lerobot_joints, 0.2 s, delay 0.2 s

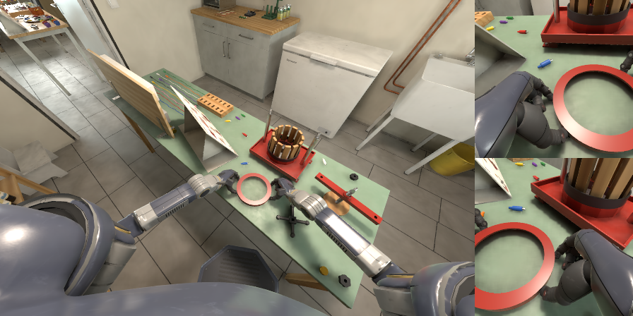R joints 82 37 -123 96 22 -30 57, 434 -98 777, 2 49 -87, 100 -3 0, 33, tips 13 14 124, 14 80 125, 6 44 74, -10 40 66, -22 39 60. L joints 76 33 -117 93 25 -33 50, 439 65 777, -2 -49 -87, -100 4 0, 33, tips 13 -14 124, 14 -80 125, 6 -44 74, -10 -41 66, -21 -39 60. Torso joints 618. Base. Camera 104 11 1470, 58 9 -81, 15 -99 0
{"right_j1.pos": 81.6, "right_j2.pos": 37.4, "right_j3.pos": -122.6, "right_j4.pos": 95.8, "right_j5.pos": 21.6, "right_j6.pos": -30.3, "right_j7.pos": 56.9, "right_grip.pos": 35, "right_thumb_x.pos": 12.6, "right_thumb_y.pos": 13.7, "right_thumb_z.pos": 124.5, "right_index_x.pos": 13.8, "right_index_y.pos": 80.1, "right_index_z.pos": 124.9, "right_middle_x.pos": 6.0, "right_middle_y.pos": 43.7, "right_middle_z.pos": 74.2, "right_ring_x.pos": -10.0, "right_ring_y.pos": 40.2, "right_ring_z.pos": 66.2, "right_little_x.pos": -21.7, "right_little_y.pos": 38.9, "right_little_z.pos": 59.6, "left_j1.pos": 75.7, "left_j2.pos": 33.1, "left_j3.pos": -117.0, "left_j4.pos": 93.5, "left_j5.pos": 25.0, "left_j6.pos": -32.8, "left_j7.pos": 50.0, "left_grip.pos": 35, "left_thumb_x.pos": 12.7, "left_thumb_y.pos": -13.5, "left_thumb_z.pos": 124.0, "left_index_x.pos": 13.7, "left_index_y.pos": -80.2, "left_index_z.pos": 124.8, "left_middle_x.pos": 6.2, "left_middle_y.pos": -43.7, "left_middle_z.pos": 74.1, "left_ring_x.pos": -9.5, "left_ring_y.pos": -40.6, "left_ring_z.pos": 65.6, "left_little_x.pos": -20.6, "left_little_y.pos": -38.8, "left_little_z.pos": 59.6, "t1.pos": 618.4, "forward.pos": 0.0, "left.pos": 0.0, "turn_left.pos": 0.0}

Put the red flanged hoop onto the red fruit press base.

{"right_j1.pos": 77.5, "right_j2.pos": 43.0, "right_j3.pos": -114.4, "right_j4.pos": 106.8, "right_j5.pos": 28.8, "right_j6.pos": -41.0, "right_j7.pos": 57.2, "right_grip.pos": 33, "right_thumb_x.pos": 17.5, "right_thumb_y.pos": 14.8, "right_thumb_z.pos": 124.7, "right_index_x.pos": 15.3, "right_index_y.pos": 79.5, "right_index_z.pos": 125.1, "right_middle_x.pos": 6.0, "right_middle_y.pos": 43.8, "right_middle_z.pos": 74.6, "right_ring_x.pos": -10.3, "right_ring_y.pos": 40.3, "right_ring_z.pos": 66.3, "right_little_x.pos": -21.3, "right_little_y.pos": 38.9, "right_little_z.pos": 59.5, "left_j1.pos": 71.9, "left_j2.pos": 35.1, "left_j3.pos": -108.7, "left_j4.pos": 104.9, "left_j5.pos": 27.0, "left_j6.pos": -45.9, "left_j7.pos": 52.2, "left_grip.pos": 32, "left_thumb_x.pos": 16.7, "left_thumb_y.pos": -15.5, "left_thumb_z.pos": 125.0, "left_index_x.pos": 16.8, "left_index_y.pos": -78.6, "left_index_z.pos": 126.4, "left_middle_x.pos": 6.1, "left_middle_y.pos": -43.8, "left_middle_z.pos": 73.3, "left_ring_x.pos": -9.5, "left_ring_y.pos": -40.6, "left_ring_z.pos": 65.6, "left_little_x.pos": -20.9, "left_little_y.pos": -38.9, "left_little_z.pos": 59.0, "t1.pos": 618.5, "forward.pos": -0.2, "left.pos": 0.0, "turn_left.pos": 0.0}
